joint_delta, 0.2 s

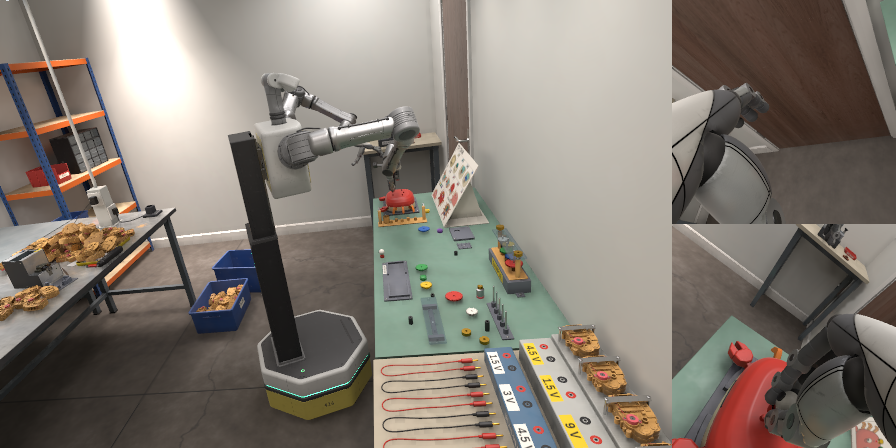R joints 93 30 -115 105 30 -18 72, 559 115 116, 1 5 -100, 35 93 5, 6, tips 16 38 134, 25 57 135, 6 62 135, -12 47 60. L joints 100 91 -123 110 -122 35 -110, 557 438 172, 0 0 -100, -98 -18 0, 104, tips 6 38 115, 25 -142 112, 7 -143 113, -11 -143 109. Torso joints 764. Base. Camera -164 -1786 807, 20 90 -38, 95 -27 -15

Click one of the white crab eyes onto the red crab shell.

R495499502499497498499494t498512496i498494497m500494497r500500500 Lt500501499i500500500m500500500r500500500 B500500500
